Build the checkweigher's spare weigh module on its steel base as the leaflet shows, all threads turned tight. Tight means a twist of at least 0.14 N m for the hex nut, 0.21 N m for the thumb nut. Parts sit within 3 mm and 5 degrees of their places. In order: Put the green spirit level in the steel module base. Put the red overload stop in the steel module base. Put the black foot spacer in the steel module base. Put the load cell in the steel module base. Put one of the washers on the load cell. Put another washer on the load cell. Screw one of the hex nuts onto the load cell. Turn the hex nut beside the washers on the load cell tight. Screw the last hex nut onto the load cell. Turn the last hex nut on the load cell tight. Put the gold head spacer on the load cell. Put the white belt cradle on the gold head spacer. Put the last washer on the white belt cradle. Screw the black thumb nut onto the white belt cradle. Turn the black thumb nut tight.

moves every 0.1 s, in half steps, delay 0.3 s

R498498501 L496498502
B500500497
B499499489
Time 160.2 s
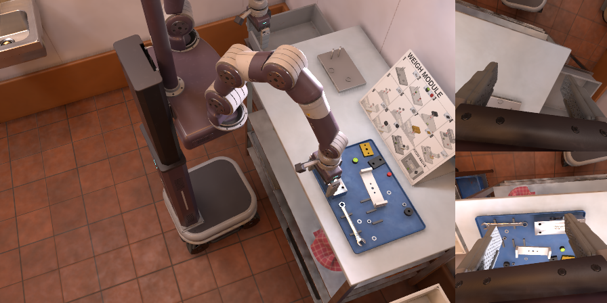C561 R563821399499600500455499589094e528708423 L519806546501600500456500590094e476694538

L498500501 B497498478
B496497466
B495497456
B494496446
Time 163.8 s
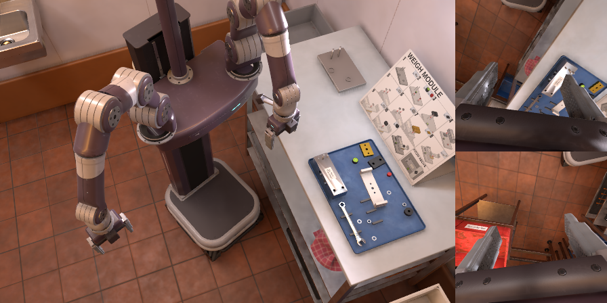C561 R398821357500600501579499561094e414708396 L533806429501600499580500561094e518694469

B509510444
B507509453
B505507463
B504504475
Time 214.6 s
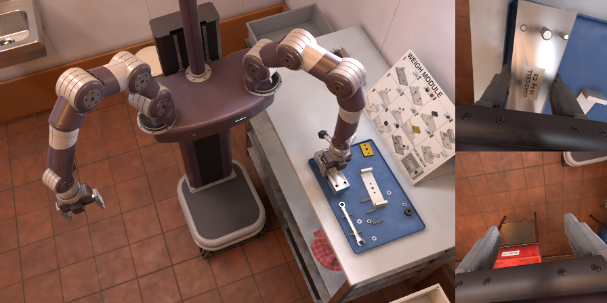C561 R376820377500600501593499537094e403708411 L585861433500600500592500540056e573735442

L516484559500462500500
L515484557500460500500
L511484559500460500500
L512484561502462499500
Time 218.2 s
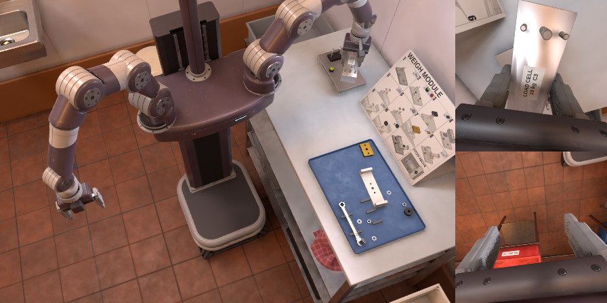C561 R377820378500600501593499537094e403708410 L613837543500600499402500518056e575727519

L515482557502464499500
L514486556500464500500
L513494554500464500500
L510526542502470499500
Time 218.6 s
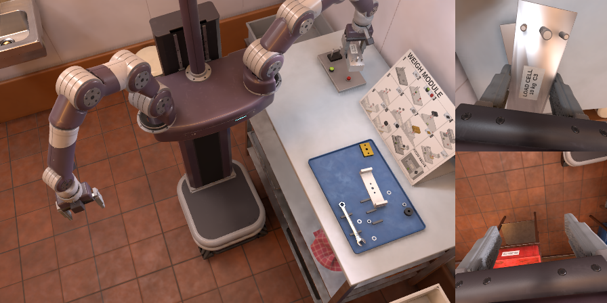C561 R377820378500600501593499537094e403708410 L616835556500600499401500490056e575731524

L505556529502480499500
L500562513502490499500
L501544502
L498520496
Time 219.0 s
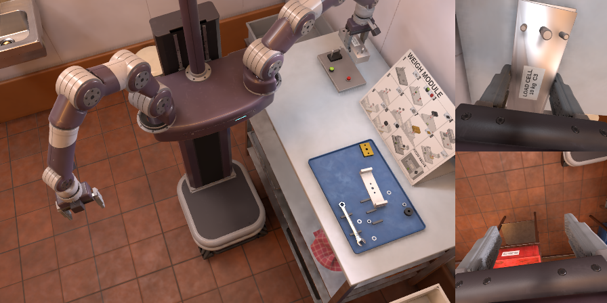C561 R376820378500600501593499537094e403708410 L619841565500600499405499468056e577742530

hold
hold
hold
hold
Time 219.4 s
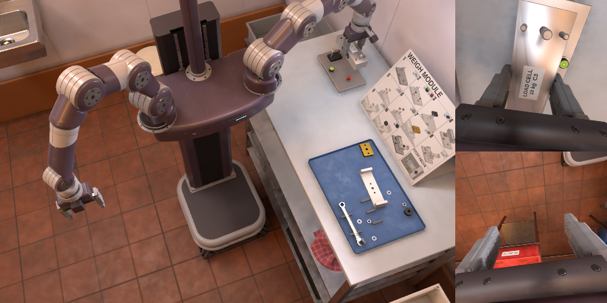C561 R377820378500600501593499537094e403708410 L619848566500600500406500467056e577747531

hold
hold
hold
L497490495
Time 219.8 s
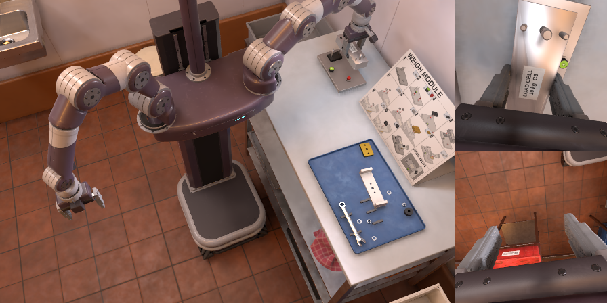C561 R377820378500600501593500537094e403708410 L619848566500600500406500467056e578747531

L497490495
hold
hold
L482494491
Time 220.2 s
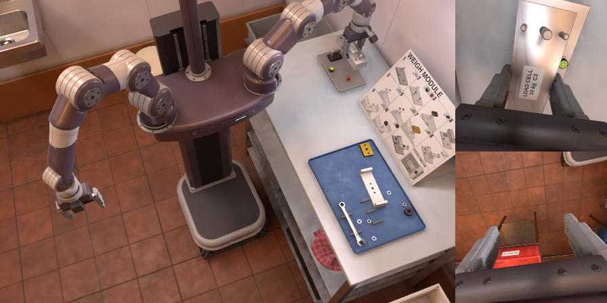C561 R376820378500600501593499537094e403708410 L619847566500600500406500467056e578746531

L468494485
L465496484
L473496486498498501500
L485500492
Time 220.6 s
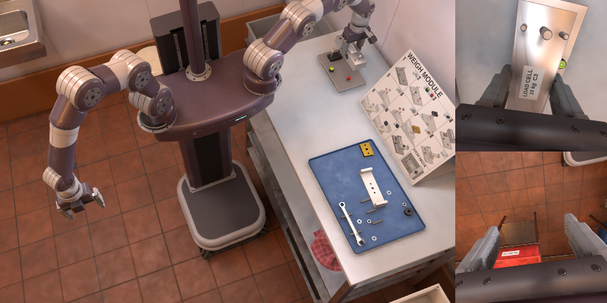C561 R377820378500600501593500537094e403708410 L616848564500600500405500467056e576744531

L495502498
L497502499
L499502498
L498502496
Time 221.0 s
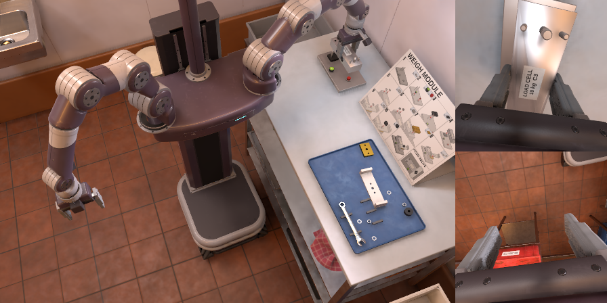C561 R376820378500600501593499537094e403708410 L612849563500600499406500467056e576743531

L496502497
L497500499
L497502499
L499502498
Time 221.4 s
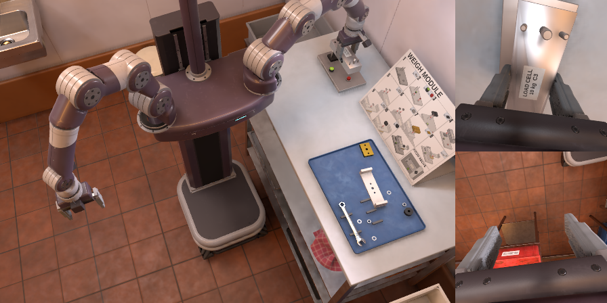C561 R377820378500600501593499537094e403708410 L613851563500600499406500467056e576744531

L498502496
L498498496
hold
hold
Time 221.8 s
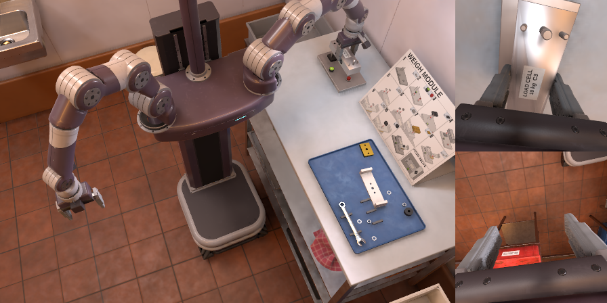C561 R377820378500600501593499537094e403708410 L613853563500600499406500467056e576746531

L497500499
L497508499
L499510498
L499508498
L498504496500500500500
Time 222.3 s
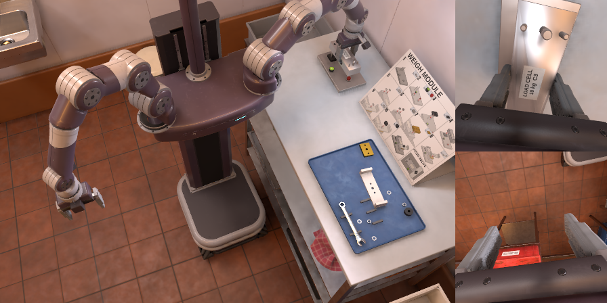C561 R376820378500600501593499537094e403708410 L613854563500600499406500467056e576747532

hold
hold
hold
L497506499
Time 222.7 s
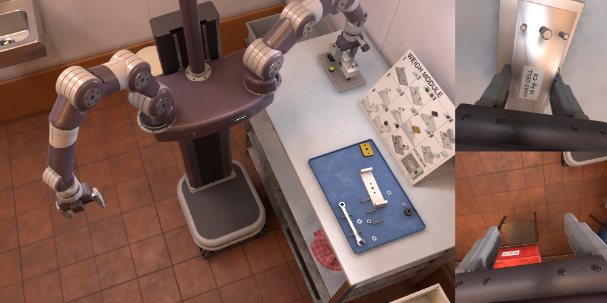C561 R377820378500600501593499537094e403708410 L613857563500600500406500467056e577749532

L497520499
L496524497
L498520496
L498514496
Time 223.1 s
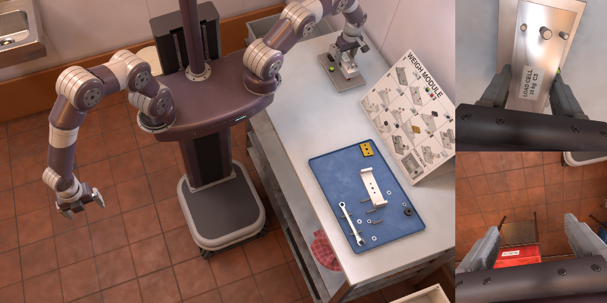C561 R376820378500600501593499537094e403708410 L613860563500600500406500467056e577751532

L497508499
hold
hold
hold
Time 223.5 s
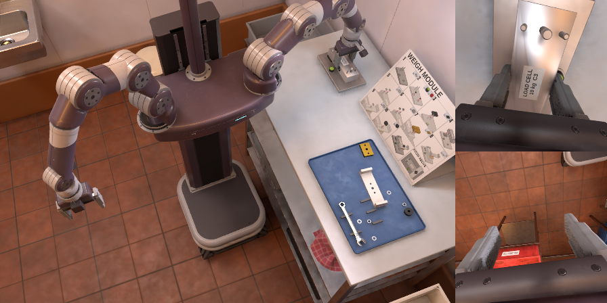C561 R377820378500600501593499537094e403708410 L613864563500600500406500467056e577755532

L498500496500500500510
L498500496500500500509
L496496497
L499478498
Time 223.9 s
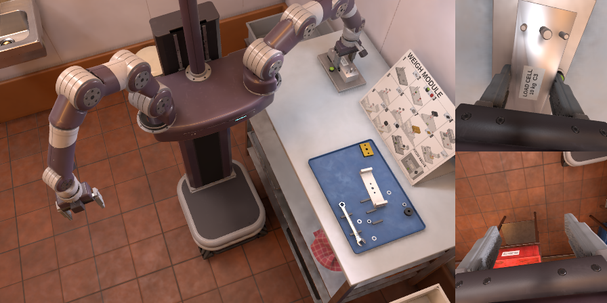C561 R376820378500600501593499537094e403708410 L613864563500600500406500467066e577756532

L499454498
L501424497
L499406489501502502467
L497414457501510502500
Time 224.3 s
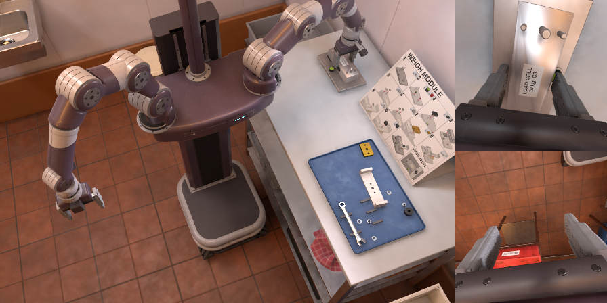C561 R376820378500600501593499537094e403708410 L613860563500600500406500467065e577752532

L496436424498518501500
L494470398498526501500
L495498386498528501500
L496512384498530501500
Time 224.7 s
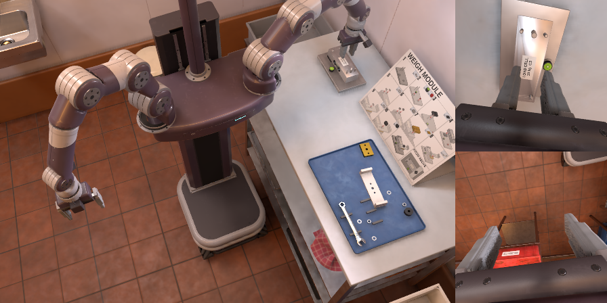C561 R376820378500600501593499537094e403708410 L612844555500600500404501473032e575735526

L494514385498530501500
L494514385498530501500
L494514385498530501500
L493516383498530501500
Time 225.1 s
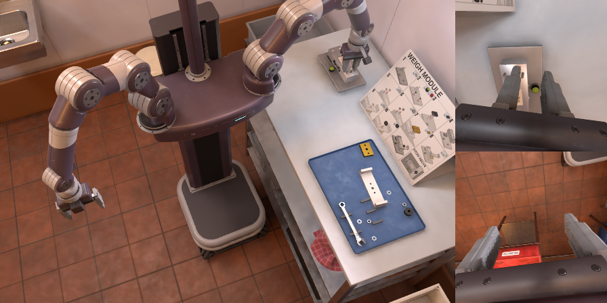C561 R376820378500600501593500537094e403708410 L611845532500600500400500494032e578729514

L493516383498530501500
L494514385498530501500
L493514387498530501500
L495514386498530501500
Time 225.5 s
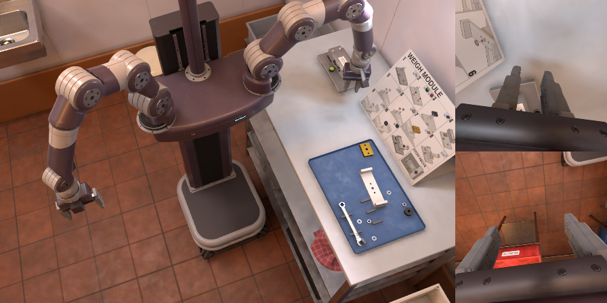C561 R376820378500600501593499537094e403708410 L611848508500600501401500515032e582728499

L492516385498528501500
L494516385497530499500
L494516385497530499500
L495514386497530499500
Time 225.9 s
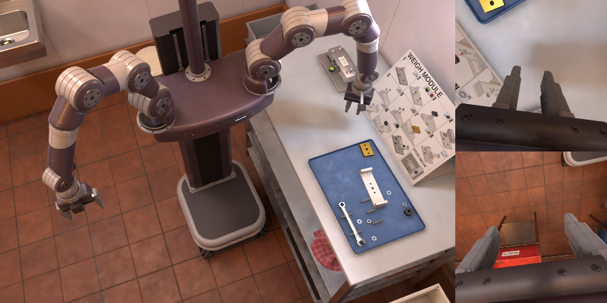C561 R376820378500600501593499537094e403708410 L610851484499600501406499535032e585729483

L495514386498530501500
L495516386498530501500
L495516386497530499500
L495516386497528499500
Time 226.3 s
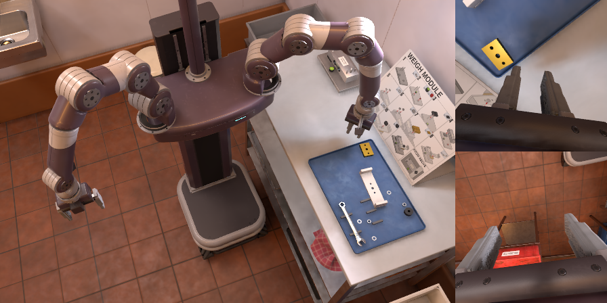C561 R376820377500600501593499537094e403708410 L609854460500600501416499554032e584732466

L495514386498528501500
L497514385498530501500
L495516386497530499500
L495516386497530499500
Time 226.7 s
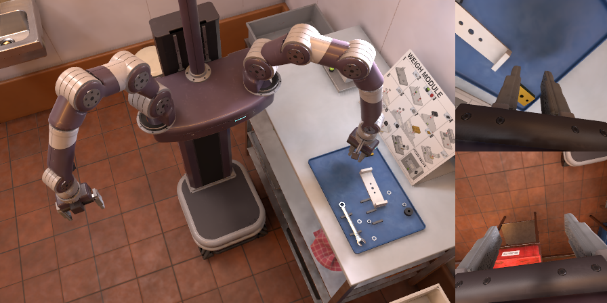C561 R376820377500600501593499537094e403708410 L608858433500600501431499572032e581738449

L495516386498530501500
L495516386498530501500
L496516388497530499500
L497516390497528499500
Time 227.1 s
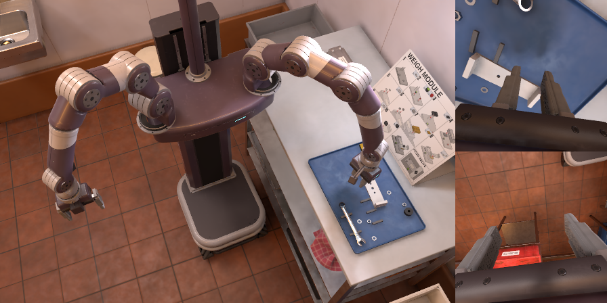C561 R376820377500600501593499537094e403708410 L607861412500600501445499584032e577746436

L497520399497526499500
L496526428498520501500
L497528462498512501500
L500520487
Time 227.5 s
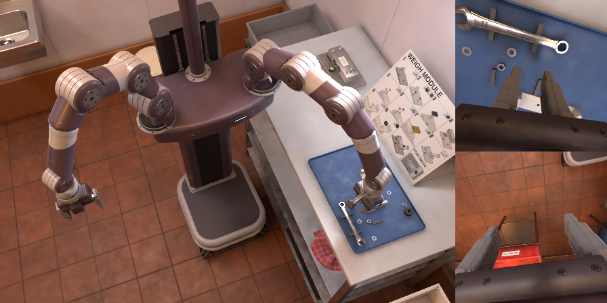C561 R376820377500600501593499537094e403708411 L606864390500600501463499593032e572758425

hold
L500500500497500499500
L498498501
hold
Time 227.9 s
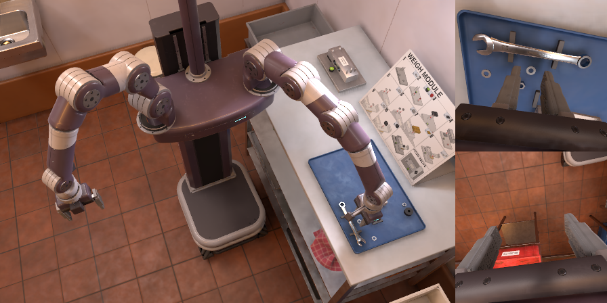C561 R376820377500600501593499537094e403708411 L606869384500600501468499595032e571765423

L499500503500500500497
L502506504
L502510504500500500497
L502514504
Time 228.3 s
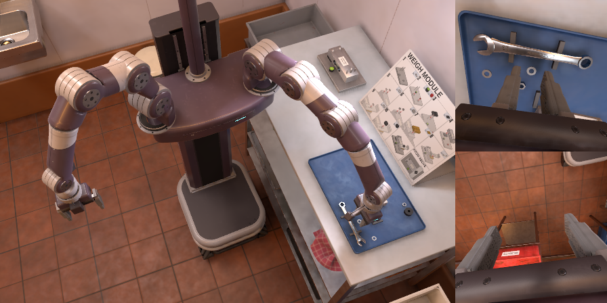C561 R376821377500600501593499537094e403708411 L606869384500600500468500595029e571765423

L502516504500500500497
L502520504
L500522504
L501516502
